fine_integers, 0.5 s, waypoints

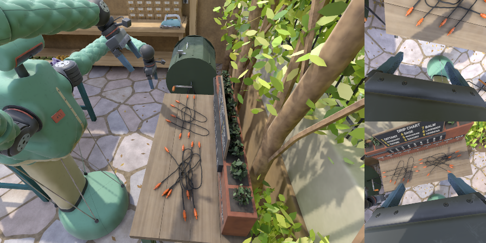R 554 35 1381, 50 0 -87, 1 -100 0, 110. L 525 428 1036, 10 0 -99, -4 -100 0, 107. Base. Camera 817 -717 1761, -7 73 -68, 100 8 -1
55409,3513,138110,30334,105,8148,11000,52550,42824,103645,-31360,615,-1596,10686,0,0,0

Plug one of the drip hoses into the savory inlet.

55557,3457,138049,30331,107,8139,11000,60202,35621,98145,-30766,8394,-4228,3197,4,0,1
